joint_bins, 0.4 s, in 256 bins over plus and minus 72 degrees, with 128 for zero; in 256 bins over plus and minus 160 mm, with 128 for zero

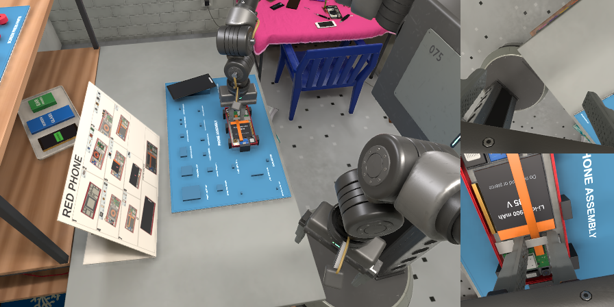R joints 93 52 -123 114 -61 -11 -116, 428 -369 43, 2 -1 -100, 100 -9 2, 23. L joints 123 27 -117 133 -63 15 -132, 399 191 245, 0 0 -100, 59 -81 0, 110. Torso joints 757. Base. Camera 623 349 836, -14 -58 -80, -97 23 0

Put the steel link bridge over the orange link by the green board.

130 128 129 130 126 129 130 35 128 128 128 129 128 127 128 255 129 128 128 128
